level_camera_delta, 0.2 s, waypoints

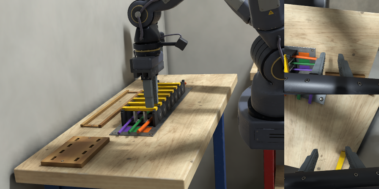R 15 333 1818, 1 100 -1, -100 1 -7, 63. L 0 300 1089, 0 100 0, -31 0 -95, 29. Base. Camera 421, -2 25 97, 100 8 0

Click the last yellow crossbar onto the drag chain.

R490506560501526500500 L500500500500500500500 B500500500
